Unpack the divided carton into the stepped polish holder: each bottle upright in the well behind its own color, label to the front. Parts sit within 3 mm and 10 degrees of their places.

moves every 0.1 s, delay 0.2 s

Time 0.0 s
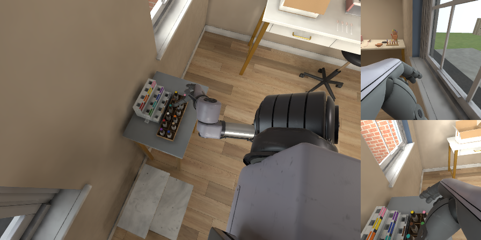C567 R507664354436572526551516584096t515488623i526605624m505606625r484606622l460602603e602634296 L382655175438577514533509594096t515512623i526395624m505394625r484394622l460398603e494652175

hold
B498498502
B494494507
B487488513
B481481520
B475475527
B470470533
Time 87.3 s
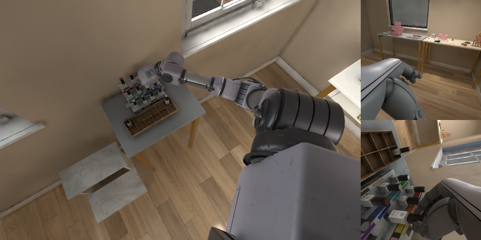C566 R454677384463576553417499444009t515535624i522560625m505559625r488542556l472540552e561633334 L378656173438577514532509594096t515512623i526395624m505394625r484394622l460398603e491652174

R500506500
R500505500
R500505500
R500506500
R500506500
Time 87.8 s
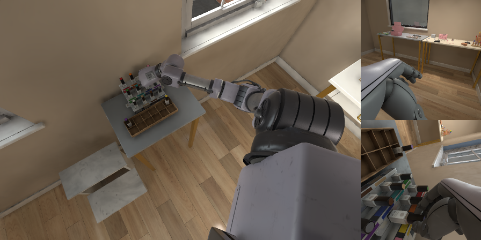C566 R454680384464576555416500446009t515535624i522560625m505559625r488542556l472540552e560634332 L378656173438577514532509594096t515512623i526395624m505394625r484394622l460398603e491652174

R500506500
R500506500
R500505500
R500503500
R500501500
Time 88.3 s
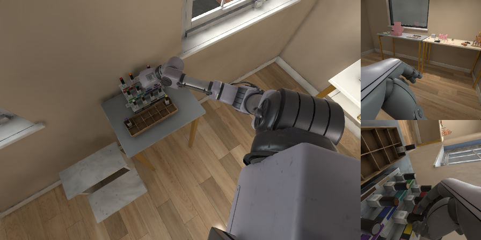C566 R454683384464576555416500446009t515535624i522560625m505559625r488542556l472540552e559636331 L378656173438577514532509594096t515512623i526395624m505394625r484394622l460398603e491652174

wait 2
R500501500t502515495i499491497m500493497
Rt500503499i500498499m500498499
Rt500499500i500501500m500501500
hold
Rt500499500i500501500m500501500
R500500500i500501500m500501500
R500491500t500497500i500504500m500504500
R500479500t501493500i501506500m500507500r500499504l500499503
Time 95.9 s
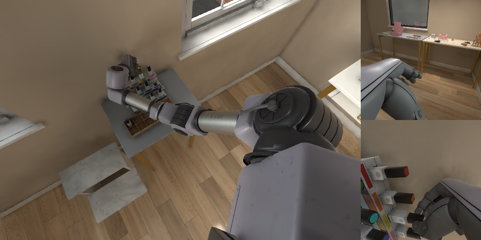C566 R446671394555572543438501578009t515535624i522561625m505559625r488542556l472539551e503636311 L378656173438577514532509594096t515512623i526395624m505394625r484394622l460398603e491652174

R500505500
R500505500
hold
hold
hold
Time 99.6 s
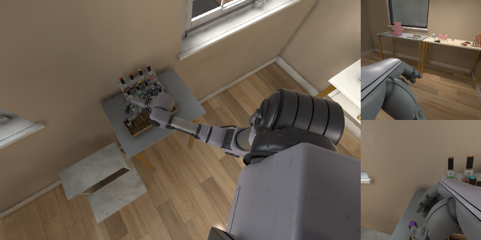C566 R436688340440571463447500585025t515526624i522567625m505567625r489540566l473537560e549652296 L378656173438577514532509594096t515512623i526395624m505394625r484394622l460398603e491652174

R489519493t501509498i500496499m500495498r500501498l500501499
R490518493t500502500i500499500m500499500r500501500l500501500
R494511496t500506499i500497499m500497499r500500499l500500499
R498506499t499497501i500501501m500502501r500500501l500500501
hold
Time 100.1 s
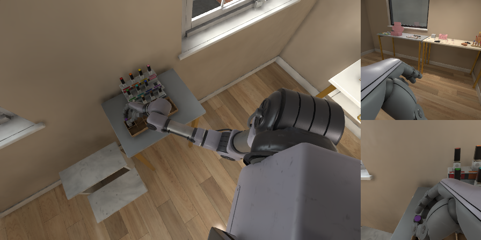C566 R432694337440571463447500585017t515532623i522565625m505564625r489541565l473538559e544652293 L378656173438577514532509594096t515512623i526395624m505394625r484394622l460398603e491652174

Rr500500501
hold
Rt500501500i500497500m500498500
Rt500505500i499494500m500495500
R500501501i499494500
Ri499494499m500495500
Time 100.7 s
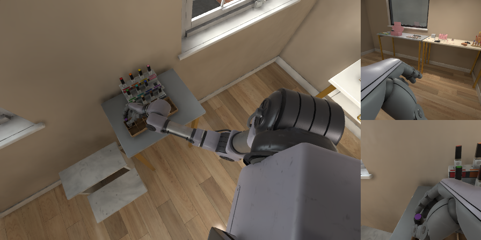C566 R432695337440571463447500585019t515530624i522564626m505564625r489540566l473538560e543653292 L378656173438577514532509594096t515512623i526395624m505394625r484394622l460398603e491652174

Rt500499500i499493499m500495500
Rt501505499i500496499m500498499l500500499
Rt502515495i500494498m500495497r500500497l500500497
Rt503524491i499492496m500493495
R500499499t502523491i499490496m500491496r500500497
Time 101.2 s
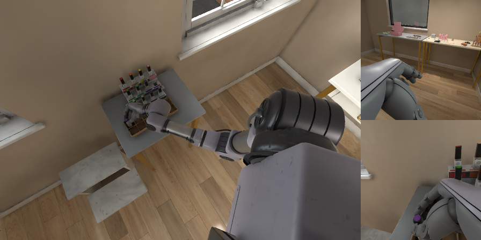C566 R432695338440571463447500585012t515531625i521558626m505559625r489540566l473538559e543653292 L378656173438577514532509594096t515512623i526395624m505394625r484394622l460398603e491652174

R500491499i499488496m500490496r500500497l500500498
R501482501500501500500r500500497l500500498
R506471509500505500500i499487495m500489495l500500498
R512464518500511499500t503520493r500500497l500500498
R518466527500520499500
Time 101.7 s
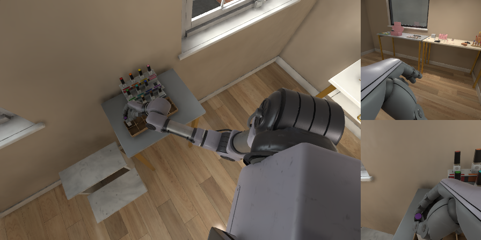C566 R432690338440571464448500586009t514535623i521559626m505560625r489540561l473538555e544653292 L378656173438577514532509594096t515512623i526395624m505394625r484394622l460398603e491652174

R522471533500529500500r500501497l500501498
R523477534500532500500
R523477535501533499500
R523477537501533499500t503521492r500501499l500501498
R523476538501534499500
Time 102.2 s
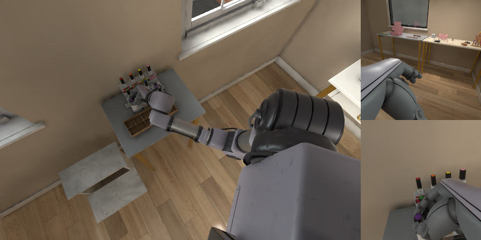C566 R443674355431572493490501600009t514534624i521558625m505559625r488541557l473539553e549652293 L379656173438577514532509594096t515512623i526395624m505394625r484394622l460398603e491652174

R522477537501534499500
R522477538502534499500
R522481538502533499500
R521487537501532499500
R518502534501531499500
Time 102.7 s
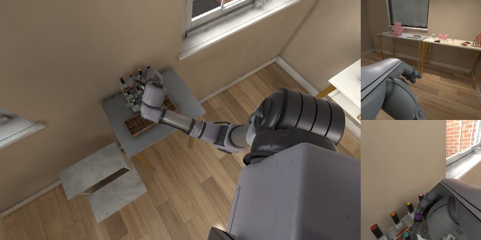C566 R455662376440572534549499587009t514534624i521558625m505559625r488542556l472540551e542651299 L378656173438577514532509594096t515512623i526395624m505394625r484394622l460398603e491652174

R514519526501527499500
R509533516501521499500
R504538508500513499500
R502533503500506499500
R501522501
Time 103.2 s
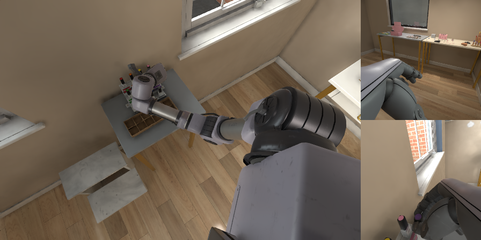C566 R464669390463572559583497556009t514534624i521558625m505559625r488542556l472540551e530648306 L378656173438577514532509594096t515512623i526395624m505394625r484394622l460398603e491652174

R500510500
R500503500
hold
hold
hold
R500501500498501501500
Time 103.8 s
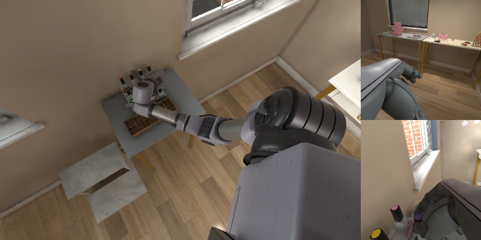C566 R464677391465572560584496553009t514534624i521558625m505559625r488542556l472540551e527648305 L379656173438577514532509594096t515512623i526395624m505394625r484394622l460398603e491652174

R500503501497502501500
R500505501
R500505500499500500500
R500506500
R500506500
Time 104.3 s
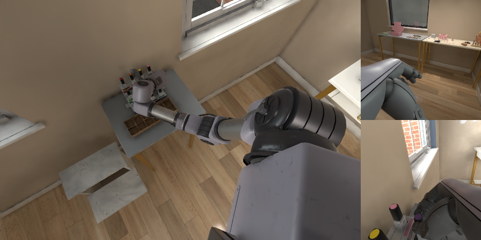C566 R464679391466573559585498552009t514534624i521558625m505559625r488542556l472540551e527647306 L378656173438577514532509594096t515512623i526395624m505394625r484394622l460398603e491652174

R500506500
R500505500
R500505500
R500505500
R500505500
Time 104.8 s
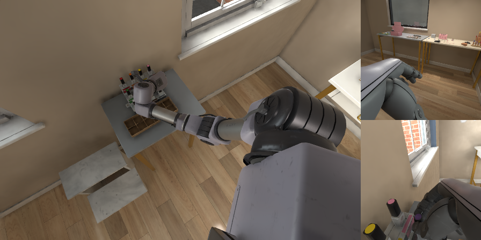C566 R464682391466574558585499552009t514534624i521558625m505559625r488542556l472540551e526647305 L378656173438577514532509594096t515512623i526395624m505394625r484394622l460398603e491652174

R500503500
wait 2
R500501500t502514495i499493497m500494497r500501499
R500502500t501503499i500498499m500498499r500501500
Rt500499500i500501500m500501500r500499500
Rr500499501
Rt500499500i500501500m500501500
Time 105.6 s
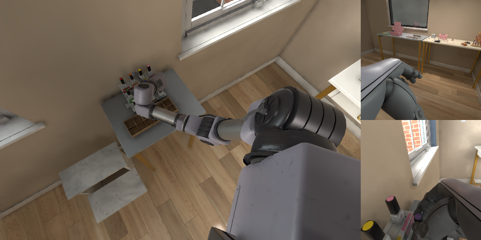C566 R464684391465574558585499552011t515533624i522559625m505560625r488543556l472540551e526647305 L378656173438577514532509594096t515512623i526395624m505394625r484394622l460398603e491652174

R500499500i500501500m500501500
R500490500t500497500i500504500m500504500
R501478499t500494500i501507500m500506500r500499503l500499503
R504463496500495500500t500495500r500499505l500498505
R509456490499488500500t500497500r500498506l501498505
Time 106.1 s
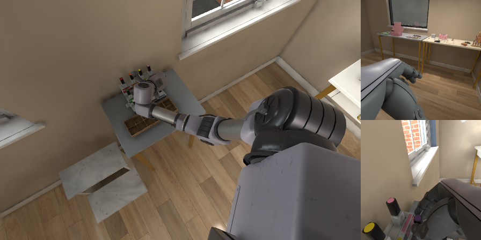C566 R464681391466574558585499552017t515531624i522562625m505563625r488542557l472540551e526647305 L378656173438577514532509594096t515512623i526395624m505394625r484394622l460398603e491652174

R519467478499481500500i500501500r500499506l500499505
R529483465499475500500
R536498455499471500500l500500503
R538503451499469500500r500500501
R535507453499474500500r500500501
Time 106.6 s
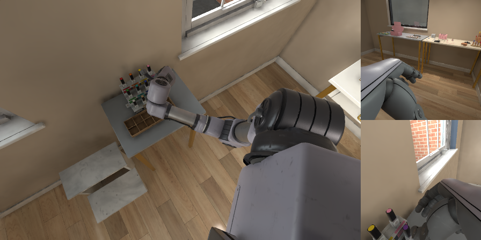C566 R473665379449575543565500576025t515527624i522567625m505567625r489540565l473537558e547650304 L378656173438577514532509594096t515512623i526395624m505394625r484394622l460398603e491652174

R530508459500481500500
R520510470500489500500
R511510482
R504506492
hold
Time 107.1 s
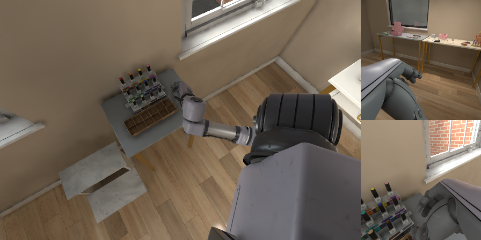C566 R488669358438575523535500594026t515526624i522567625m505567625r489540566l473537560e583643294 L379656173438577514532509594096t515512623i526395624m505394625r484394622l460398603e490652174

R501501500
hold
hold
hold
hold
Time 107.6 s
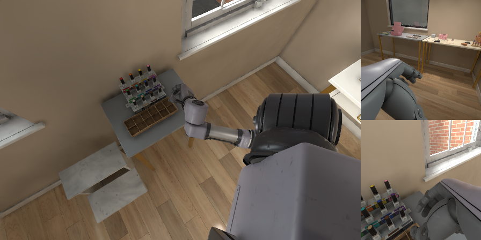C566 R489670356438575523535500594026t515526624i522567625m505567625r489540566l473537560e585643291 L378656173438577514532509594096t515512623i526395624m505394625r484394622l460398603e491652174

hold
hold
hold
hold
hold
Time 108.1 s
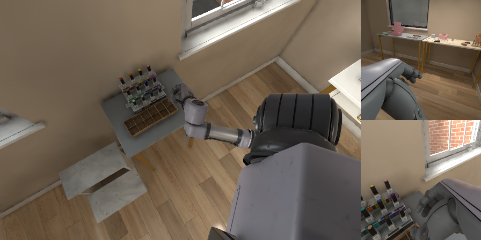C566 R489670356438575523535500594026t515526624i522567625m505567625r489540566l473537560e585643291 L378656173438577514532509594096t515512623i526395624m505394625r484394622l460398603e491652174

hold
hold
hold
hold
hold
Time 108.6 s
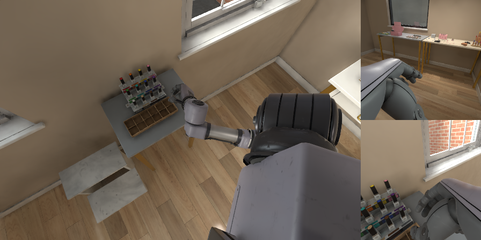C566 R489670356438575523535500594026t515526624i522567625m505567625r489540566l473537560e585643291 L378656173438577514532509594096t515512623i526395624m505394625r484394622l460398603e491652174

done
